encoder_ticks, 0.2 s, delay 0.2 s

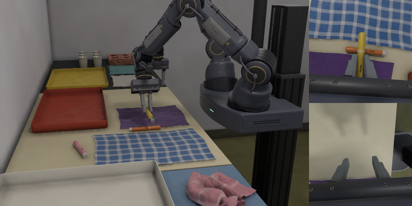R joints 23 16 13 126 -38 40 -70, 339 -286 88, 0 0 -100, -100 2 0, 52. L joints -34 57 -4 90 -41 70 -31, 449 64 75, 0 50 -87, 100 2 1, 15. Torso joints 487. Base. Camera 676 1340 528, -19 -93 -31, -98 20 0
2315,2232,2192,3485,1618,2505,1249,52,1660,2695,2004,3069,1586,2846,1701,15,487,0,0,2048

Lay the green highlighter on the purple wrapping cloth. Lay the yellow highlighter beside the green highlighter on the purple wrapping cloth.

2312,2232,2192,3484,1617,2506,1253,52,1557,2766,2054,3036,1635,2876,1789,0,487,0,0,2048
